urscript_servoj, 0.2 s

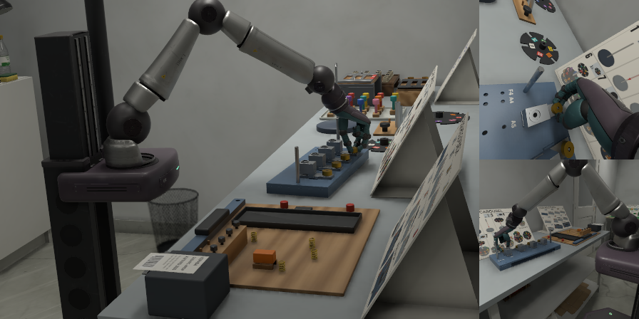R joints -30 42 -13 82 38 26 -43, 628 267 52, -3 -1 -100, 82 58 -3, 13, tips 4 33 123, 24 59 124, 7 63 125, -9 40 59, -21 40 53. Torso joints 576. Base. Camera 717 -1793 568, -19 95 -25, 98 18 -6
servoj([-0.5165, 0.7306, -0.2210, 1.4308, 0.6712, 0.4599, -0.7430])
rq_move(220)
set_thumb([0.004, 0.033, 0.123])
set_index([0.024, 0.059, 0.124])
set_middle([0.007, 0.063, 0.125])
set_ring([-0.009, 0.040, 0.059])
set_little([-0.021, 0.040, 0.053])
set_torso([0.576])
set_base([0.000, 0.000, 0.0000])

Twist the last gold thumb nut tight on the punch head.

servoj([-0.6838, 0.7380, -0.4143, 1.4605, 0.6622, 0.4168, -0.4975])
rq_move(254)
set_thumb([0.023, 0.062, 0.111])
set_index([0.022, 0.049, 0.120])
set_middle([0.006, 0.048, 0.118])
set_ring([-0.010, 0.041, 0.057])
set_little([-0.021, 0.041, 0.052])
set_base([0.000, 0.000, 0.0002])
